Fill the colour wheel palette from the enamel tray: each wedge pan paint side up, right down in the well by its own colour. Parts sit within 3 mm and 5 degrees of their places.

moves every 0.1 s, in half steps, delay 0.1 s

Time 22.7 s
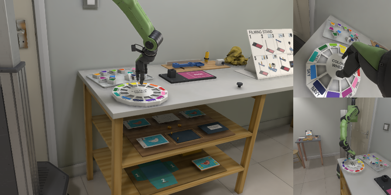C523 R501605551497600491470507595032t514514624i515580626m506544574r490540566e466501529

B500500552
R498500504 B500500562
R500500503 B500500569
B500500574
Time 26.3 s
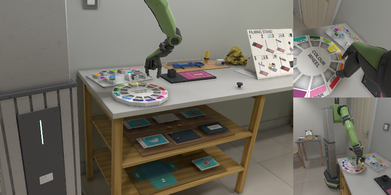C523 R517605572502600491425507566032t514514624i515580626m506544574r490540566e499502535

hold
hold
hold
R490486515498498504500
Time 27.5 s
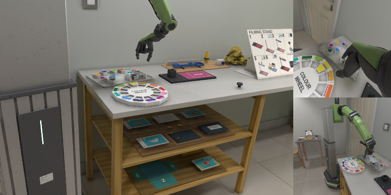C523 R501585593486596477418502557032t514514624i515580626m506544574r490540566e494491555

R448438552487492512500
R448438549487492512500
R448438547488492511500
R455448537490492510500
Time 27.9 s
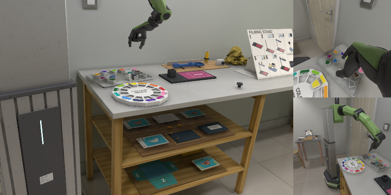C523 R490572604480592466414500551032t514514624i515580626m506544574r490540566e489486564

R467462526493494507500
R480478514
R491488505497498503500
hold
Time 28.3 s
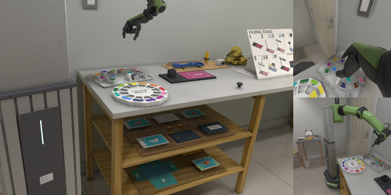C523 R483565609478590461412499548032t514514624i515580626m506544574r490540566e486484568

R500500500500500500500
hold
hold
hold
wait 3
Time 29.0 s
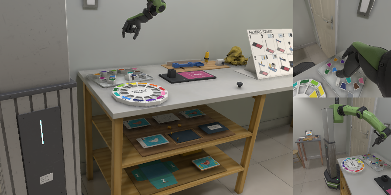C523 R483565609478589461412499548032t514514624i515580626m506544574r490540566e486484568

hold
R499502499
R499510499e500510500
R501522499e500524500
R501534501e500538500
R501544501e500544500
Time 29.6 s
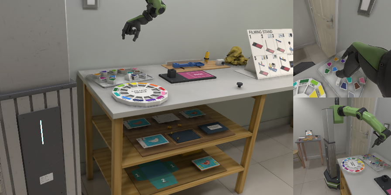C523 R483569608477589461412499548032t514514624i515580626m506544574r490540566e486489568

R499554501e501546499
R500558500e501546499
R500552500e501546499
R501548501e500546500
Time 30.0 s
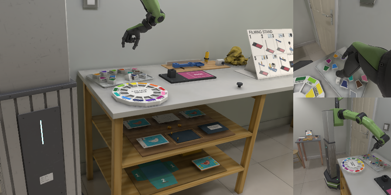C523 R483581608478590462412499548032t514514624i515580626m506544574r490540566e486499568

R501546501e500544500
R501548501e500546500
R500548503e500544500
R500548503e500544500
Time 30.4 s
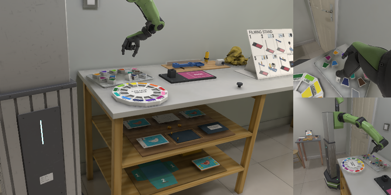C523 R483591608478590462412499548032t514514624i515580626m506544574r490540566e486509568

R501546501e500544500
R501548501e500546500
R501546501e500544500
R501546501e500544500
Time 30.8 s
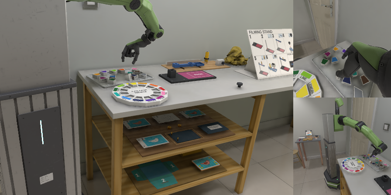C523 R483601608478590462412499548032t514514624i515580626m506544574r490540566e486519568

R501546501e500544500
R499542501e499544501
R499530501e499538501
R501516501e499522501
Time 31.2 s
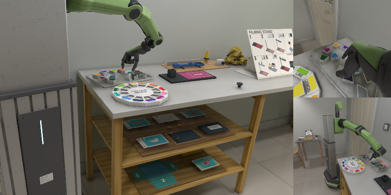C523 R483609608478589461412499548032t514514624i515580626m506544574r490540566e486528568

hold
hold
hold
R499502499
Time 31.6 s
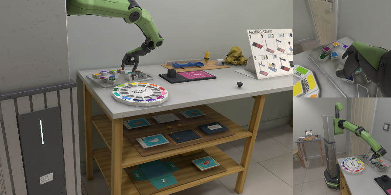C523 R483610609478589461412499548032t514514624i515580626m506544574r490540566e486529568

hold
R499506499500502500500
R499518499503506497500
R500532497504508496500
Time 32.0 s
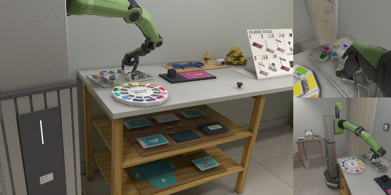C523 R483612608477590462413499549032t514514624i515580626m506544574r490540566e487530567

R500538497507508493500
R500536500507506493500
R499526499506504495500
R500516500506502497500
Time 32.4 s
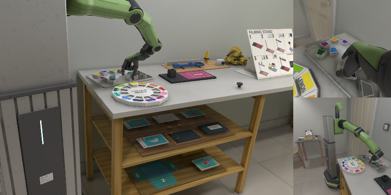C523 R483619608480592468415500553032t514514624i515580626m506544574r490540566e488531565

R500508500
hold
hold
Rt500508500i500493500
Rt500513500i500488500
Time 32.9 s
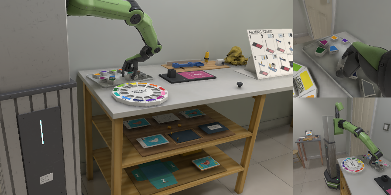C523 R483620608480593469415500553032t514514624i515580626m506544574r490540566e488531565

Ri500487500
Rt501501500i501497500
Rt501505499i501493498m500500499r500500499
Rt501511497i502488496m500500497r500500497
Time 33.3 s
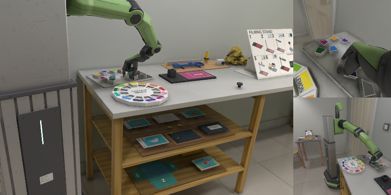C523 R483620608480593469415500553020t515522625i515571626m506543574r490540566e488531565

Rt501515496i502486496
Ri502488497m500500497r500500497
Rt501515497i501487498m500500497r500500497
Ri501487497m500500497
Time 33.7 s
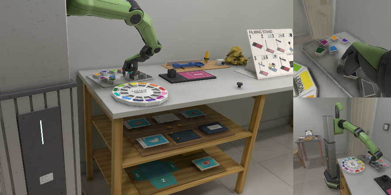C523 R483620608480593469415500553017t515524624i516569625m506544570r490541562e488531565

Rm500500497r500501497
R500496500
R500486500496498501500m500500497r500501497
R499472501493496504500
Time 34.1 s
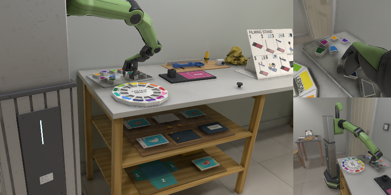C523 R483619608480593468415500553017t515524624i515569625m506544567r490542559e488531565

R500460503493494507500m500500497r500501498
R503456506500490508500
R503464509511482509500
R501478510522478509500m500501499r500501499
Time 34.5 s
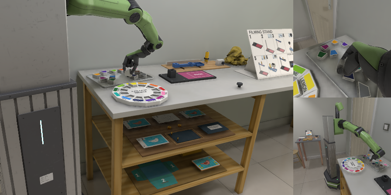C523 R484611609477591465412496548017t515524624i515569625m506544564r490543556e487530567

R500488508527476508500
R500492506528476506500
R500494506528476506500
R500496506529476508500
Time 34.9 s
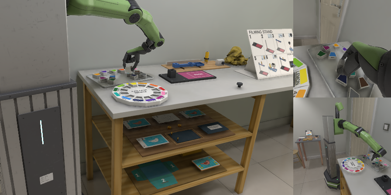C523 R484609612477595479406484530018t515524624i515569625m506545563r490543556e487531567

R498496504529476508500
R500496503528478506500
R500496503528478506500
R499498501528478506500
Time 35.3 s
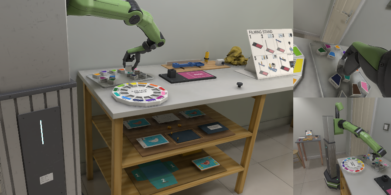C523 R484608613474597496404475509018t515524624i515569625m506545563r490543556e488532566

R499500501530478505500
R497500500530478505500
R497498500531478507500
R499500499531478507500
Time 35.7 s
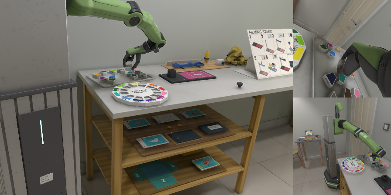C523 R483608614469594512405471487018t515524624i515569625m506545563r490543556e488533565

R497500497530478505500
R496502496530478505500
R496502496530478505500
R496504496531480507500
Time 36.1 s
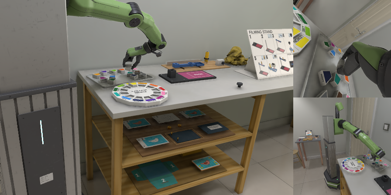C523 R482608615462588527411472465018t515524624i515569625m506545563r490543556e489534563

R495504494531480507500
R495506494530480505500
R493506493531480504500
R493508490532480505500
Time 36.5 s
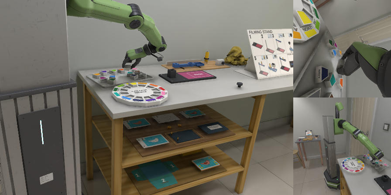C523 R481609614453579540418478447018t515524624i515569625m506545563r490543556e490536562

R492514486532480505500
R492518483530482505500
R492520483523488503500
R493518487516492502500
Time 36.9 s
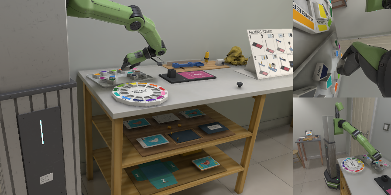C523 R479612611444567549427489432018t515524624i515569625m506545563r490543556e491538559

R496512493510496502500
R496506496506498500500
hold
hold
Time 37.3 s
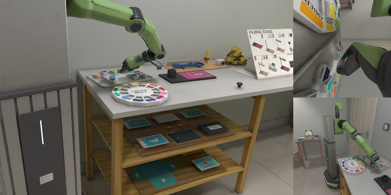C523 R478614610442563552429493430018t515524624i515569625m506545563r490543556e491538558

R500498500
hold
hold
R499514499500504497500
R499526499502508493500
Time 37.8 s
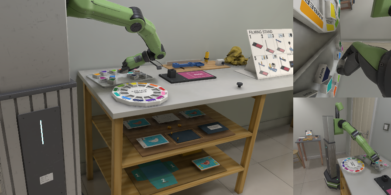C523 R478616610444564553428494431018t515524624i515569625m506545563r490543556e491538558

R499528499503508494500
R499522499502506496500
R499516499500506497500
R499512499500504497500t501511498i501491498
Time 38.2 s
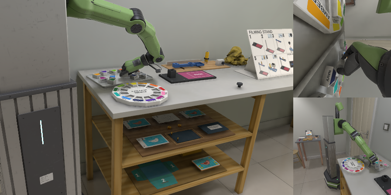C523 R478620610448565556425497434018t515524624i515569625m506545563r490543556e492540556

Rt500504499i500497499
Rt500499500i500501500
Rt500498500i500502500
Rt500497500i500503500
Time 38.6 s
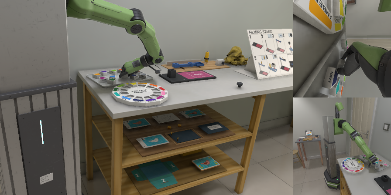C523 R478621610449565556424497435021t515522624i515571625m506545563r490543556e492540556

Rt500496500i500504500
Rt500491500i500508500m500499505r500498504
Rt500493500i500507500m500500506r500497506
Ri500505500m500500506r500498507
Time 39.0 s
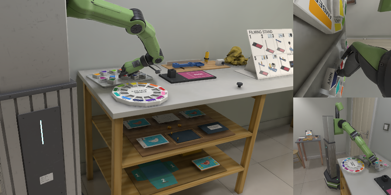C523 R478621610449565556424497435031t515515624i515578625m506544567r490541559e492540556

Rm500500506r500499506
Rm500499505r500500504
Rr500500503
Rm500500502
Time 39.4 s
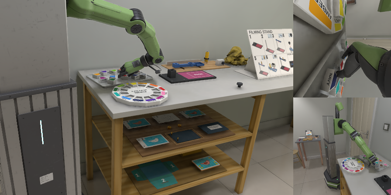C523 R478621610449565556424497435033t514513624i515580625m506543574r490541566e492540556

hold
hold
R501486501500496503500
R501472501498492504500
R501462501498490507500
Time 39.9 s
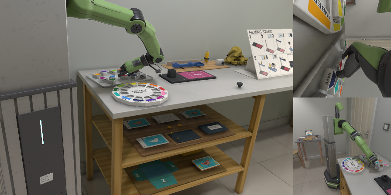C523 R478618610446565555426496432033t515513624i515580625m506544574r490541566e492539557

R501462501498490507500
R500474500497492506500
R499486499
R499494499
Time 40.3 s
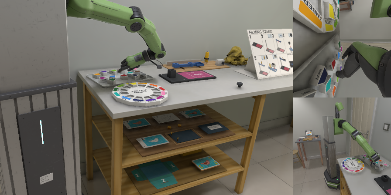C523 R478612610441563550430492429033t515513624i515580625m506544574r490541566e491538559

R500498500501500501500
hold
hold
R488490517493500496500t500502500i500498500
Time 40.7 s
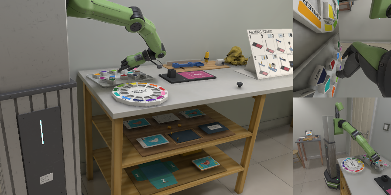C523 R478612610441563551430492429033t515513624i515580625m506544574r490541566e491538559

R475482535485500490500t501507500i501494500m500500499r500500499
R459482544476500484500t500502500i500499500m499500500r500499500
R449488542472502479500t501507499i501494499m500500499r500500499
R444494539472504477500t499500500i499500500m500500501r500500501
